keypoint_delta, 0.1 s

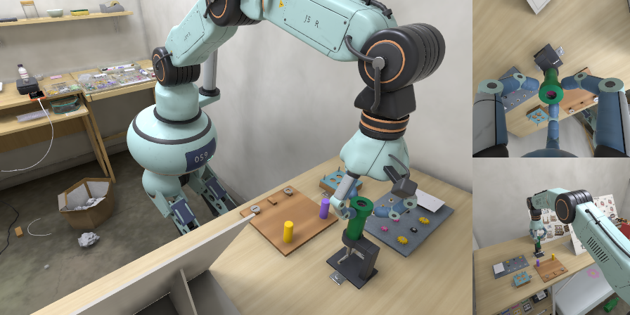R 200 336 354, 0 100 -1, -85 0 52, 40, tips 0 -29 132, 25 11 132, -22 18 132. Base. Camera 478, -2 53 85, 100 4 0

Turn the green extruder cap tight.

R500500500506500496494500504t500498500i502505500m495499500 B500500500
